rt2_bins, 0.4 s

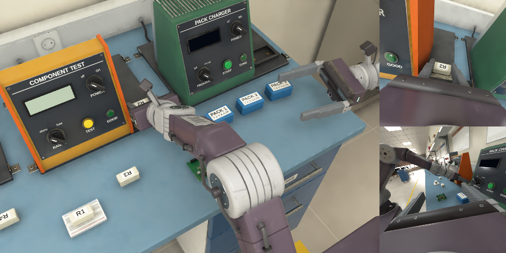R 440 -128 151, 25 97 -7, 97 -25 4, 110. L 690 155 45, 83 -1 -56, -1 -100 0, 49. Camera 48 388 793, 53 -32 -78, -51 -86 0

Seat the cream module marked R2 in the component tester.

0 128 128 128 128 128 128 0 128 128 127 128 128 128 165
